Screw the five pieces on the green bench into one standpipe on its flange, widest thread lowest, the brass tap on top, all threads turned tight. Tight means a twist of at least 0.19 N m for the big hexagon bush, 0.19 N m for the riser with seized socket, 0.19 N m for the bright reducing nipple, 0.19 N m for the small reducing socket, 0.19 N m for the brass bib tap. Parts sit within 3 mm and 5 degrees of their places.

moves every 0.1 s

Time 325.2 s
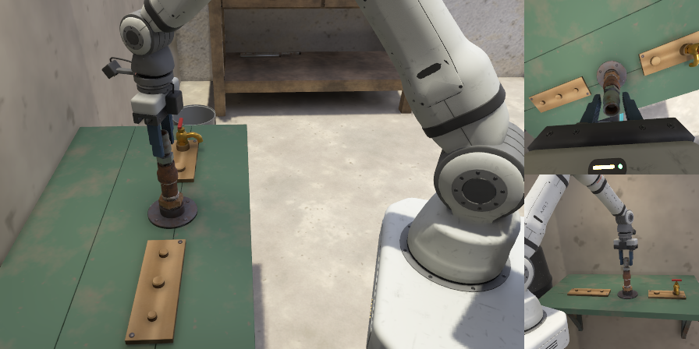C535 R457621442500600500523500597039e526509409

hold
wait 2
R500499500501483500500
R501499500501464500500
R501500500500448500500
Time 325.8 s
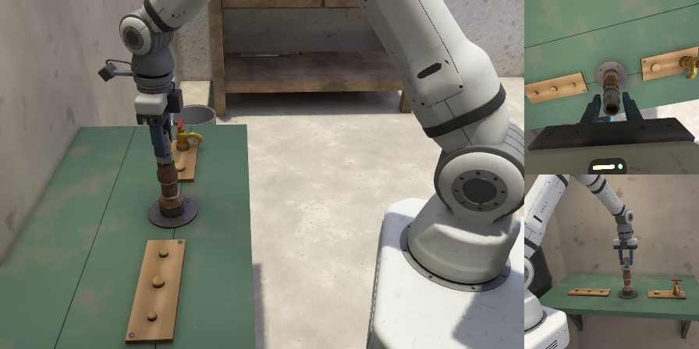C535 R457620442500600500500500600039e526509408

R500500500500441500500
R500500500500438500500
R500499499500437500500
R500499500500437499500
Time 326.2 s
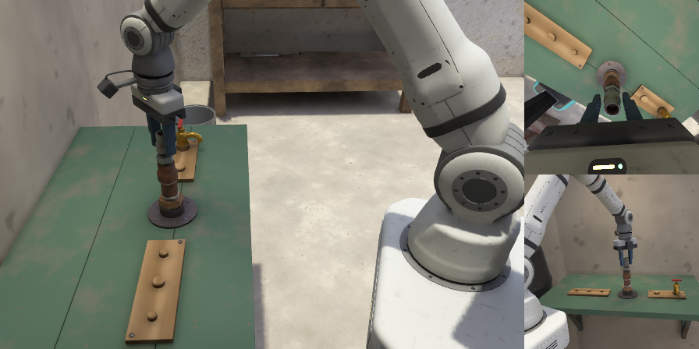C535 R457620442500600500425500566039e526509408

R500499500500437499500
R500500500500437500500
R501500500500437500500
R501500500500436500500
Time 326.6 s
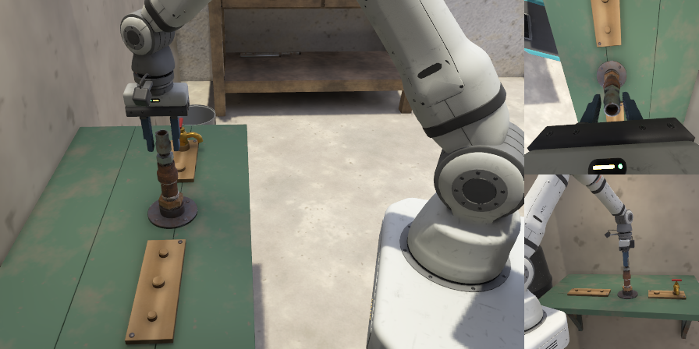C535 R457620442500600500401500484039e526508408

R500500500500436499500
R500500500500437499500
R500499500500437500500
R500499500500437500500
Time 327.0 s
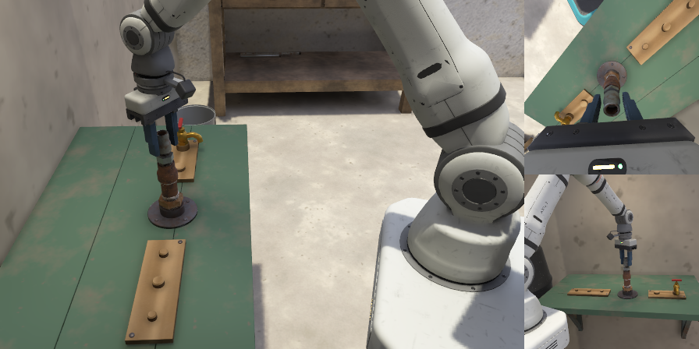C535 R457620442500600500451500413039e526509408

R500500500500437500500
R500500500500437500500
R500500500500437500500
R501499500501436500500
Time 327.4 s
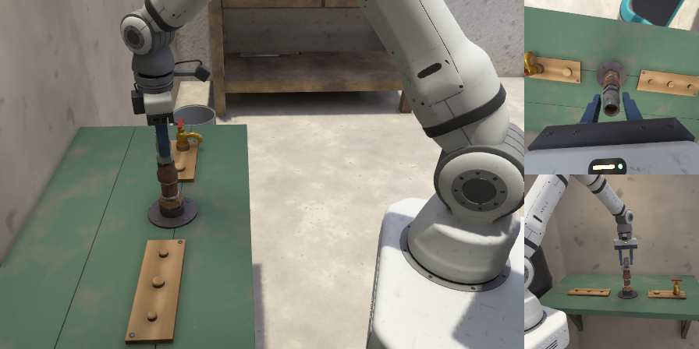C535 R457620442500600500536500407039e526509408

R500500500501436500500
R500500500500437499500
R500500500500437499500
R500500500500437500500
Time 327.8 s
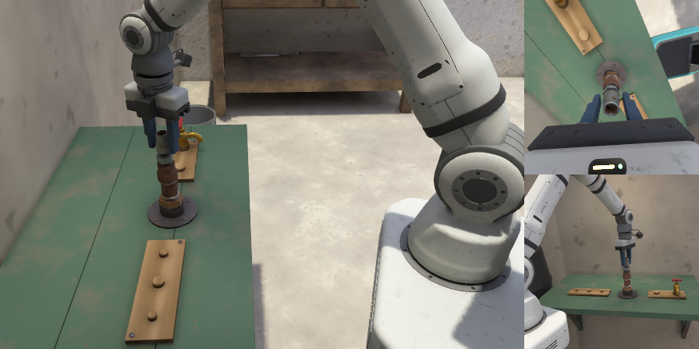C535 R457620442500600500595500469039e526509408

R501500500500437500500
R501499500500437500500
R500500500500439500500
R500500500500450500500
